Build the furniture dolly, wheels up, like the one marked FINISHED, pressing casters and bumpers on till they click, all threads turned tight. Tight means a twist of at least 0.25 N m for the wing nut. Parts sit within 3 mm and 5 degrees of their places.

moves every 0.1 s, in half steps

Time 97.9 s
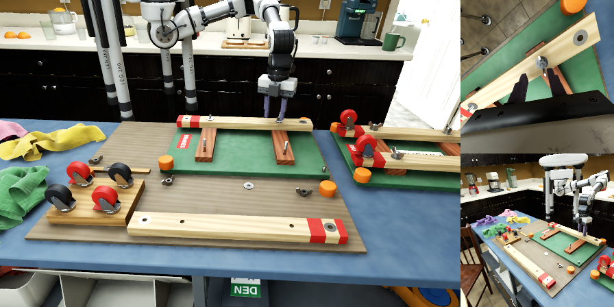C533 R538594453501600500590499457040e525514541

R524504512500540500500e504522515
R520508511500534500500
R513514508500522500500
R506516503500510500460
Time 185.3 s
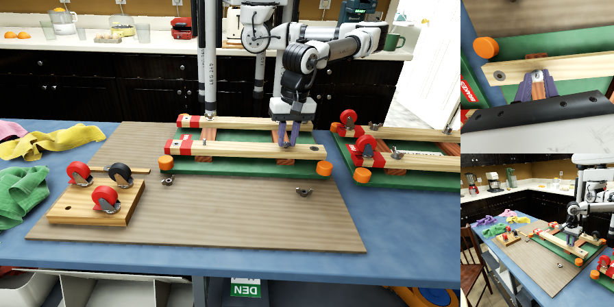C533 R540596414498600500400498492023e610534474

R500514500
hold
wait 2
R500500500500500500518
hold
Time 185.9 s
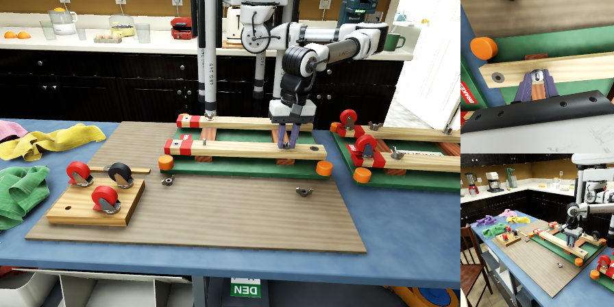C533 R540598414498600500400498492023e610535474

hold
hold
hold
hold
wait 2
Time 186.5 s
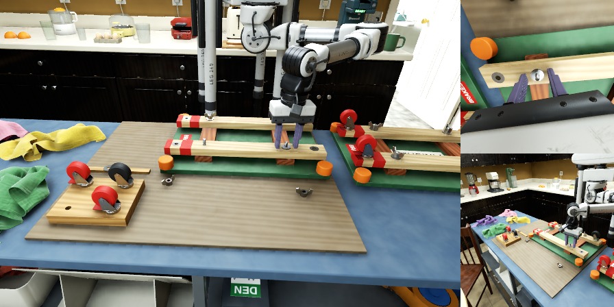C533 R540598414498600500400498492041e610535474

R500488500
R498474500
R488456498
R472446497
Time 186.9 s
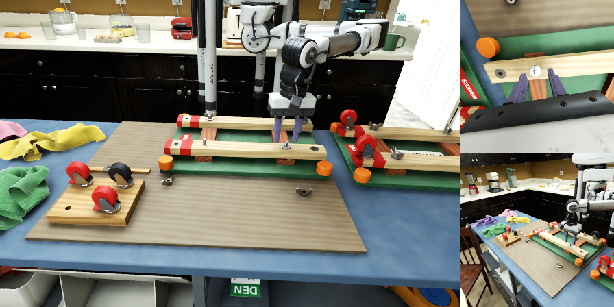C533 R539591414498600500400498492041e609532474

R444458495
R418480493
R402494490e452498421
R394500491
